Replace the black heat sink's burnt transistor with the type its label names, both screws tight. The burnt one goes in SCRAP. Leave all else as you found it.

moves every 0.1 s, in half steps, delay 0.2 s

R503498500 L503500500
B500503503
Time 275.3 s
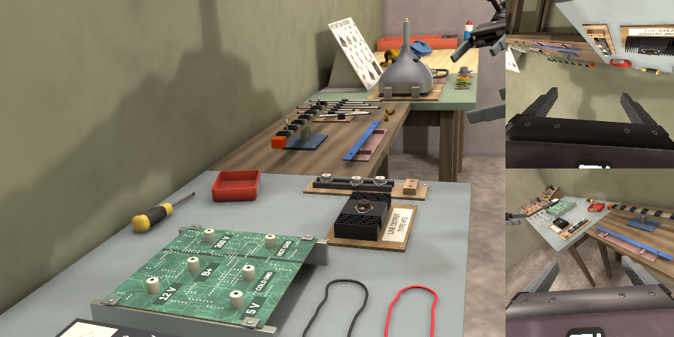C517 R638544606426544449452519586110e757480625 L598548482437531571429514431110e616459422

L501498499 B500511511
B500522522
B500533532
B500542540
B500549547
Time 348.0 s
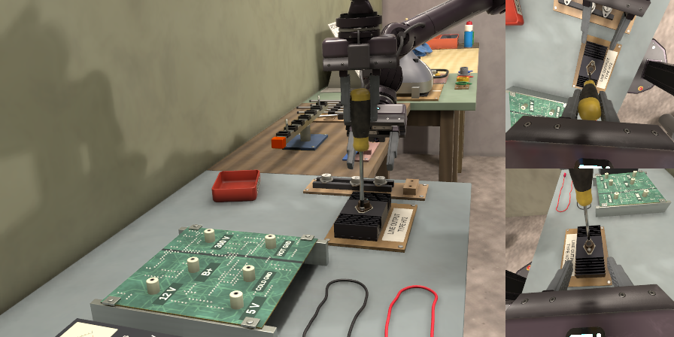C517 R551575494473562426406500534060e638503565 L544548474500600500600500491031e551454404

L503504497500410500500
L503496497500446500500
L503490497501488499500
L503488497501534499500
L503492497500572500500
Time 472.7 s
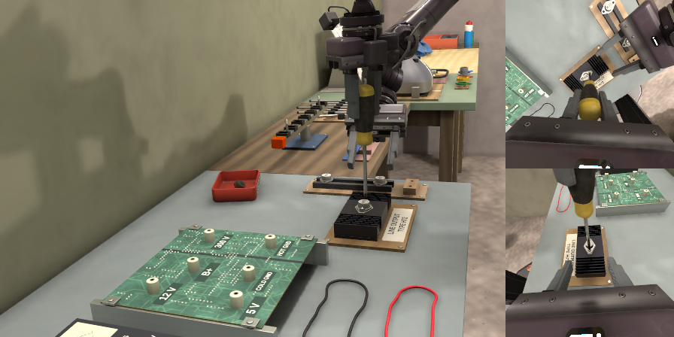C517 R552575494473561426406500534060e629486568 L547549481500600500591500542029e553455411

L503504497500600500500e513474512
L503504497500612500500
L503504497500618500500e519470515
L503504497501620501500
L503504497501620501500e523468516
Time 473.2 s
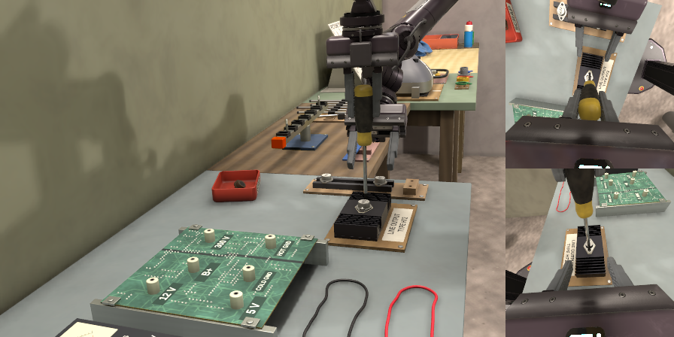C517 R552575494473561426406500534060e629486568 L547549481500600500593500463029e556449412

L503504497501620501500
L503504497501620501500
L500504497500618500500e516486515
L501504499500618500500e506498508
L503504497501620501500e500504503
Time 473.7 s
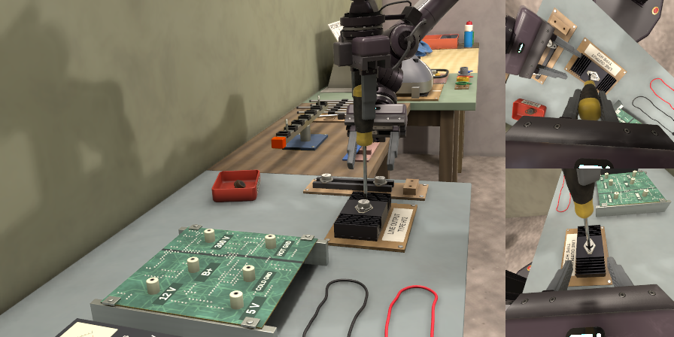C517 R552575494473561426406500534060e629486568 L547549481501600500496500400029e563439416

L501504496501620501500e497506500
L501504496501620501500e494508500
L500504497501618501500e496506502
L500504497500618500500e500504503
L500504497500620500500e500504503
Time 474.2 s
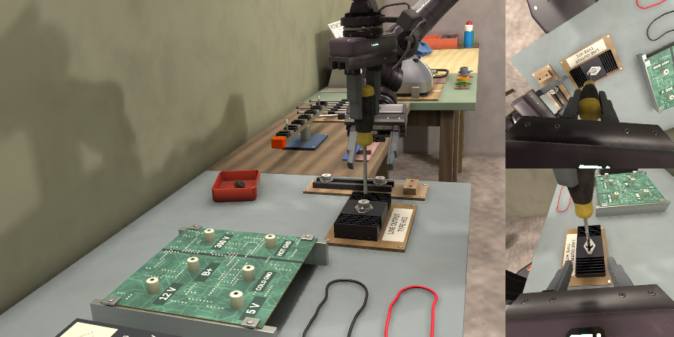C517 R551575494473561426406500534060e629486568 L547549481500600500408500461029e562439416

L500504497501620501500e499504501
L501504496503618500500e499502501
L500504497501616499500e494510500
L501504499500608500500e490516499
L503504497501590501500e489516498
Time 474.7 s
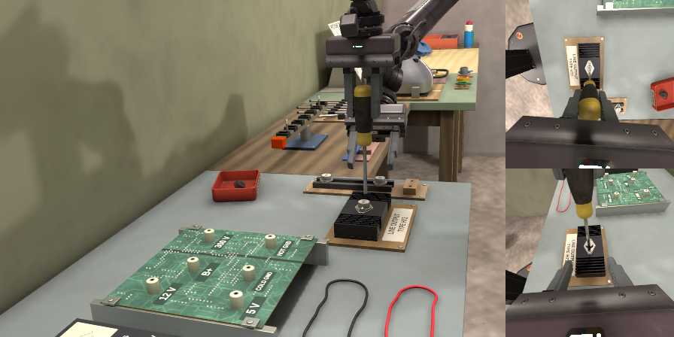C517 R552575494473561426406500534060e629486568 L546549481500600500424500565029e562440416

L503496497501552501500
L503488497500514500500
L501488499500468500500
L501494499500428500500
L503498497500402500500
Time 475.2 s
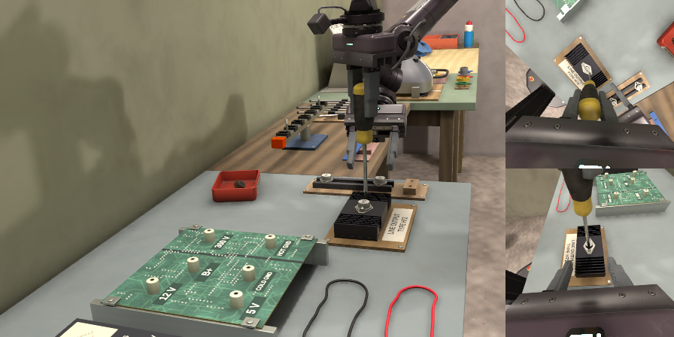C517 R551575494473561426406500534060e629486568 L547547481500600500448500585029e561441415

L501498496501390501500
L501498496501384501500
L503498497500384500500
L504498498500384500500e487530499
L501498499500384500500
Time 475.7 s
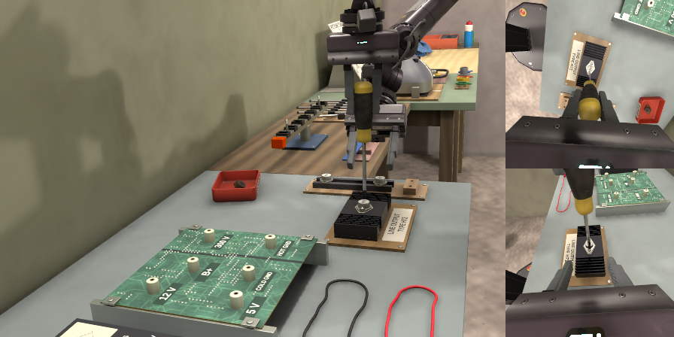C517 R551575494473561426406500534060e629486568 L547547481500600500400500509029e556448412

L503498497500384500500e493520499
L503498497500384500500e497512500
L501498499501384501500e500504503
L503498497500384500500e500502503
L503498497500382500500e500504506
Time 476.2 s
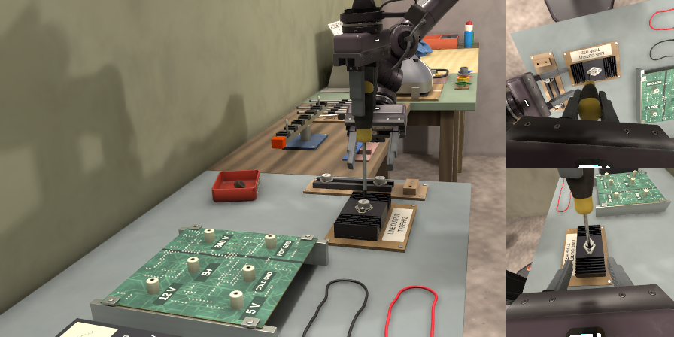C517 R551575494473561426406500534060e629486568 L547547481500600500458500409029e553454410

L503498497500382500500e503498506
L501498499500384500500e502502504
L501498499500384500500e500504506
L503500497500384500500e502500504
L503500497500384500500e502500504
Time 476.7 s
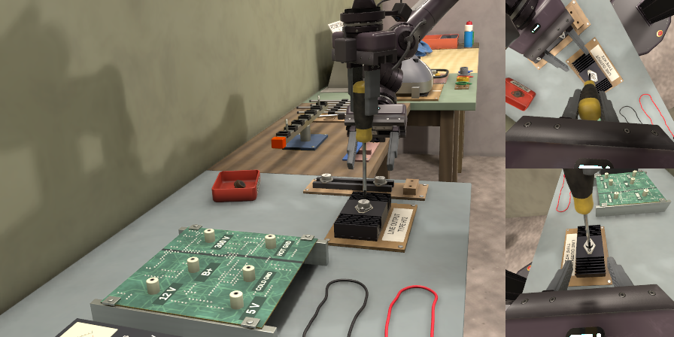C517 R551575494473561426406500534060e629486568 L547547481500600500554500416029e553454410

L501498499500382500500e502502504
L501498499500384500500e502502504
L503498497500396500500e500504503
L503498497500414500500
L500506497500450500500
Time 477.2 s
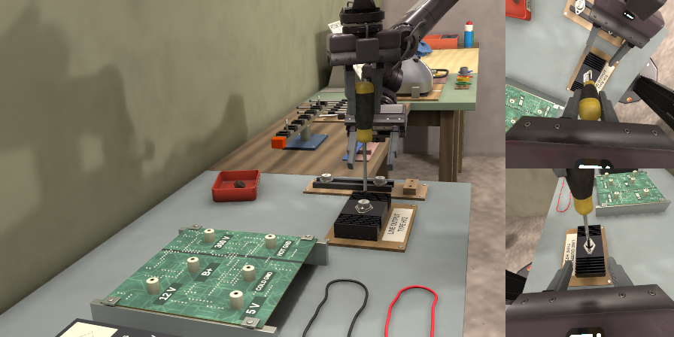C517 R551575494473561426406500534060e629486568 L547547481500600500599500511029e553454411

L500514497500488500500
L503510497500534500500
L503504497501574501500
L503504497501600501500
L503504497500612500500
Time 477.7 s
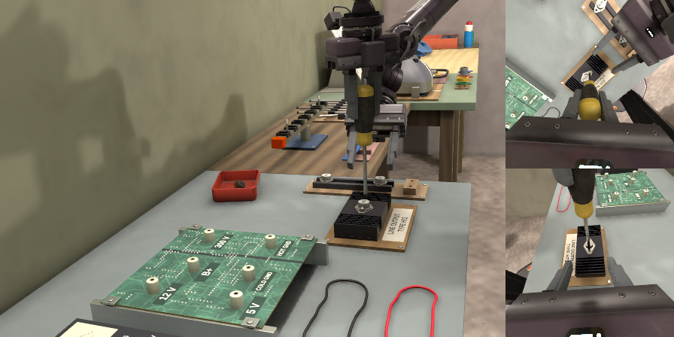C517 R551575494473561426406500534060e629486568 L547549481500600500597500523029e553456411

L503504497500618500500
L503504497500618500500e519468515
L503504497501618501500
L503504497500620503500
L503504497500620503500e525470520
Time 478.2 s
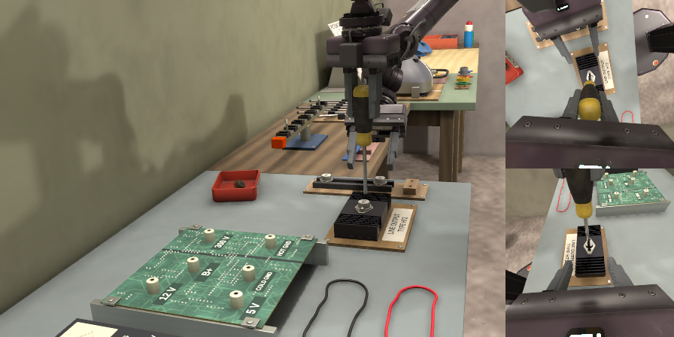C517 R552575494473561426406500534060e629486568 L547549481501600500559500419029e557447413

L501504496501620501500
L501504496501620501500e517482514
L500504497500620500500e509494511
L501504499501618501500e505498510
L503504497501618501500e504500507
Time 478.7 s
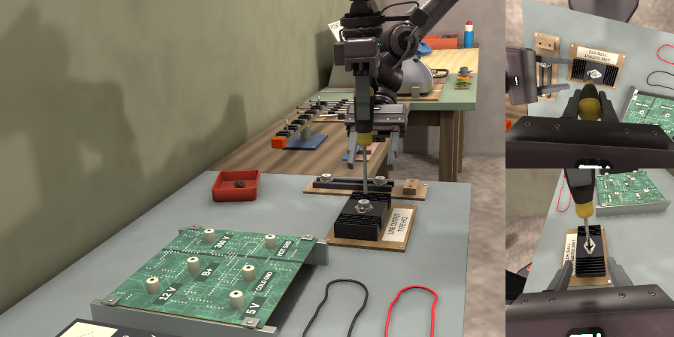C517 R552575494473561426406500534060e629486568 L547549481500600500462500407029e562440416

L503504497501620501500e502504504
L500504497501620501500e497506503
L500504497500620500500e497506503
L500504497500620500500e497506503
L501504496501618501500e499504501
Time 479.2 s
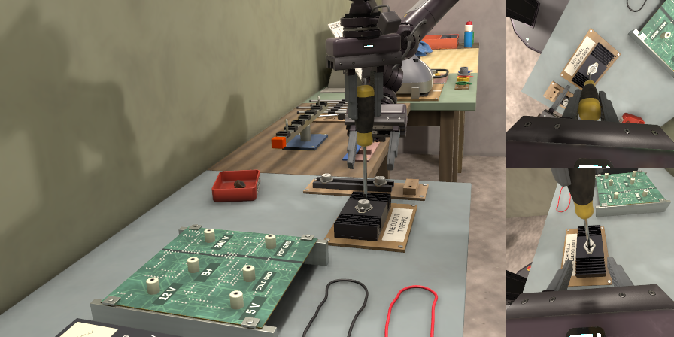C517 R551575494473561426406500534060e629486568 L547549481500600499400500505029e563439417

L501504496503616500500e500502503
L501504499500606500500e494510500
L501504499500590500500e492514500
L501504499500554500500
L503504497501520501500
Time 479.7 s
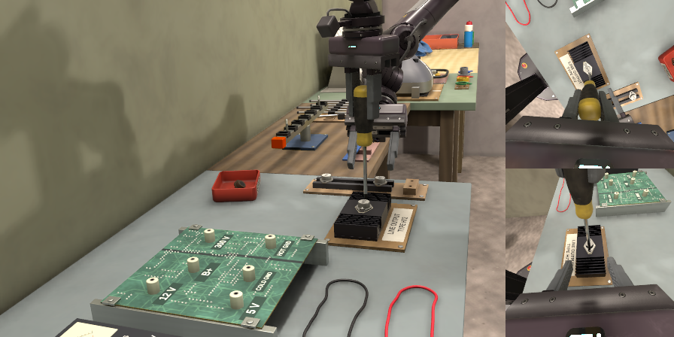C517 R552575494473561426406500534060e629486568 L547549481500600500451500587029e562440416

L503504497
hold
hold
L500496497
L501488499500494500500
L501486499500464500500
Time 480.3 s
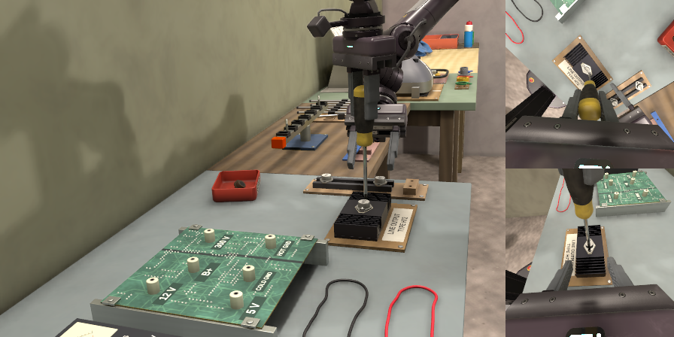C517 R552575494473561426406500534060e629486568 L547549481500600500458500591029e562440416

L503492497501428501500
L503498494501402501500
L503500497501390499500
L503498497501386499500
L501498499500384500500
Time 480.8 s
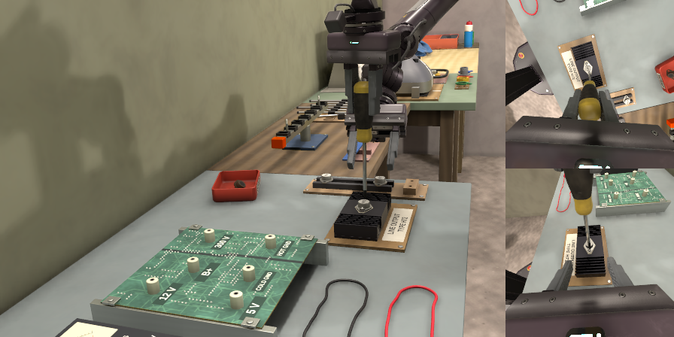C517 R552575494473561426406500534060e629486568 L547547481500600500414500551029e558445413

L503498497500384500500
L503498497500384500500
L503498497500384500500e489530500
L503500497500384500500e496516504
L503500497500384500500e503498506
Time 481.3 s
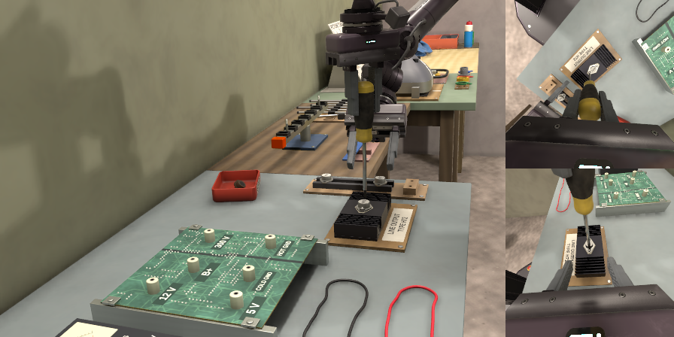C517 R551575494473561426406500534060e629486568 L547547481500600500411500455029e554452410

L503498497500382500500e503498506
L503498500500384500500e502502507
L501498499500384500500e502502504
L503498497500384500500e500504503
L503498497500382500500e502502504
